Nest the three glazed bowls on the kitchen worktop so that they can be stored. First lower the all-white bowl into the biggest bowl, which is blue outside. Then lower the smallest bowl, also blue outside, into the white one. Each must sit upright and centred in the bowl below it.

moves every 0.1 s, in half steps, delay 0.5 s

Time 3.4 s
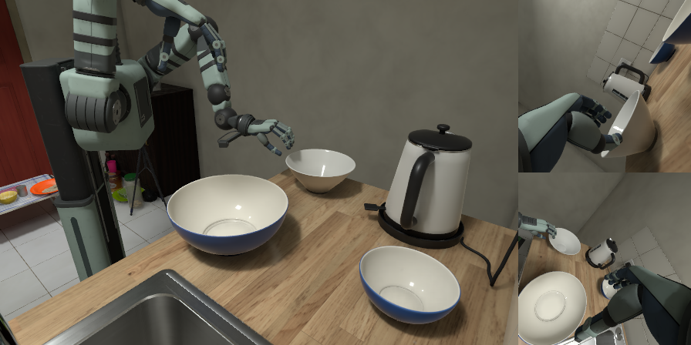C526 R470519395500600499600500508081t513490603i518589604m503590605r489590602e416476443 L517584463567571478442569543029t513482604i518441606m504439605r490439602e456510526

Lt500496500i500507499m500505500r500505500
Lt500496500i500505500m500505500r500505500
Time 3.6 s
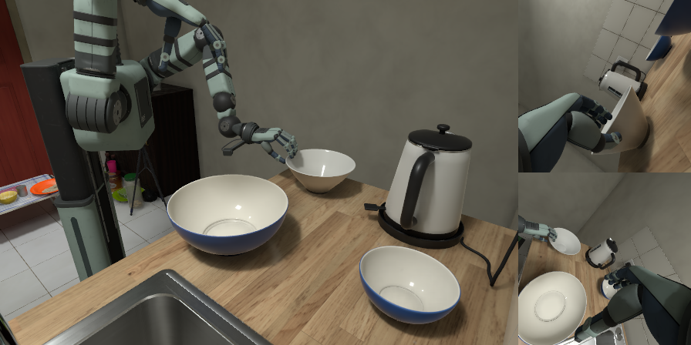C526 R471519395500600499600500508081t513490603i518589604m503590605r489590602e416476443 L520591462567571478442569544023t513480604i518445606m504443605r490443602e459516526

Lt500495500i500501500m500505500r500505500
Lt500495500i500501499m500505500r500505500
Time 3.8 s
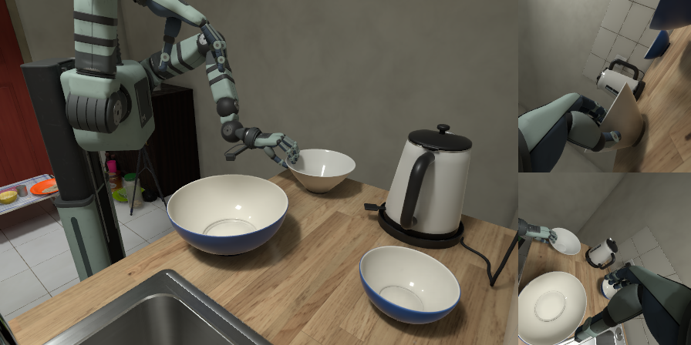C526 R471519395500600499600500508081t513490603i518589604m503590605r489590602e416476443 L522593462567571478442569544019t513478604i518448606m504445605r490445602e461520526

Lt499495500i500501498m500505500r500505500
Lt500499500i500503499m500500499r500505500
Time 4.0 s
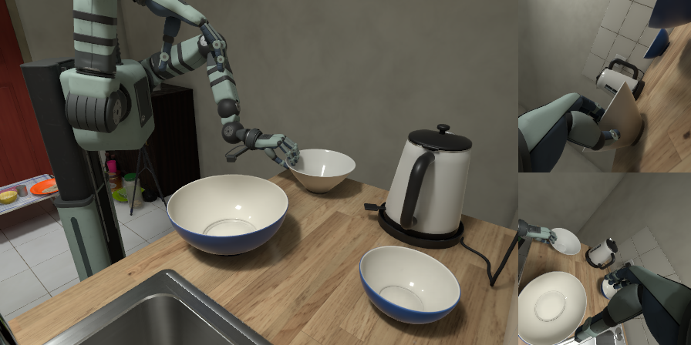C526 R470519395500600499600500508081t513490603i518589604m503590605r489590602e416476443 L522594461567571478442569544012t513475604i518452606m504449605r490449602e462522526

Lt501488495i499514495m500502498r500506500
Lt503477489i498521492m500505497r501505498
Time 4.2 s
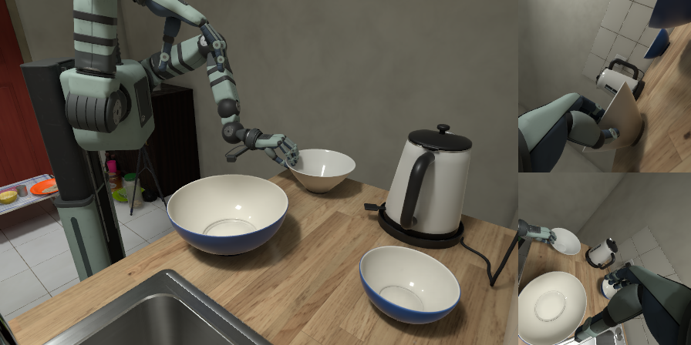C526 R470519395500600499600500508081t513490603i518589604m503590605r489590602e416476443 L522594461567571478442569544008t513473604i518453607m504452605r490452602e462521526

Lt504470483i497525488m500508496r501506497
Lr501506497
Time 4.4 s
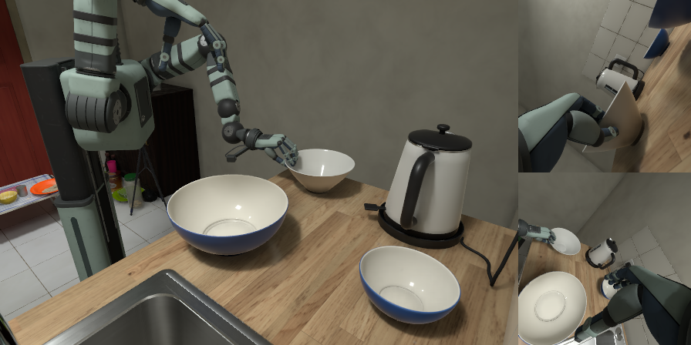C526 R471519395500600499600500508081t513490603i518589604m503590605r489590602e416476443 L522594461567571478442569544004t513471605i518454606m504455605r490455602e462521526

Lt503470484r501505498
Lt503471484
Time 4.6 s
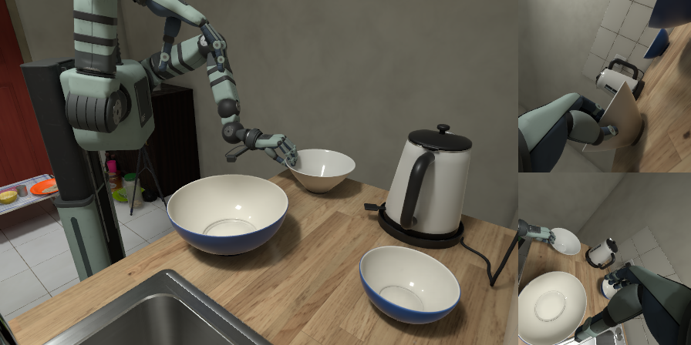C526 R471519395500600499600500508081t513490603i518589604m503590605r489590602e416476443 L522594461567571478442569544003t513470605i518453606m504456605r489457603e462521526

L496490501
L494480500499502499500
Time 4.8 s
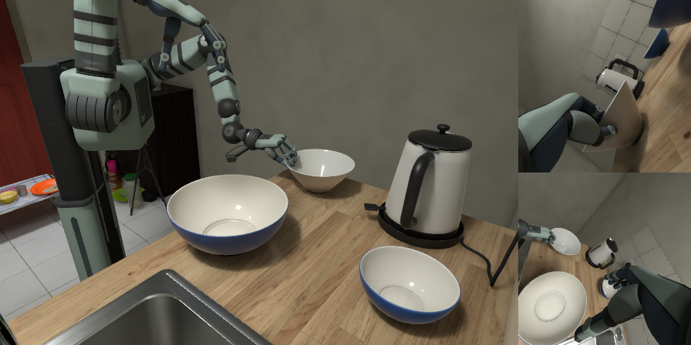C526 R471519395500600499600500508081t513490603i518589604m503590605r489590602e416476443 L522594461567571478442569544000t513469604i518456606m504457604r489459603e462521526

L496458498499504499500
L496440496499508499500
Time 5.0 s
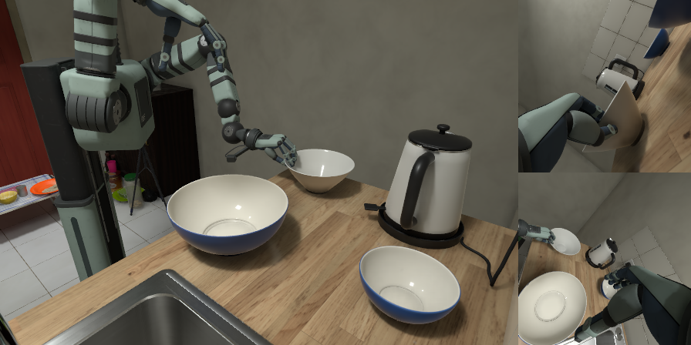C526 R471519395500600499600500508081t513490603i518589604m503590605r489590602e416476443 L522594461567571478442569544000t514468604i518457606m503459603r489459602e462521526

L493416493499510496500
L492398491497512494500t502469484i497520490m501504498r501507496
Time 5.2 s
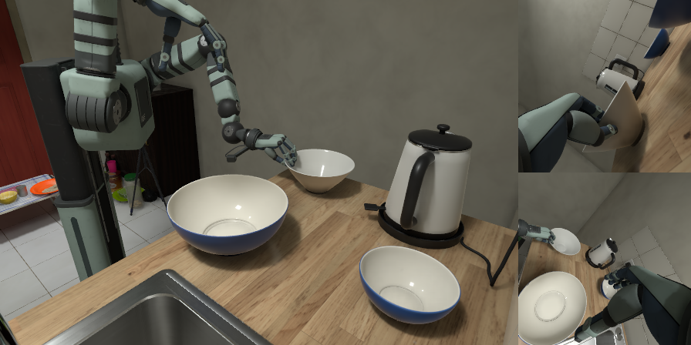C526 R471519395500600499600500508081t513490603i518589604m503590605r489590602e416476443 L522594461567571478442569544000t514468604i518457606m503459603r490459603e462521526

L488390489496516493500i498518491
L485392487496518493500
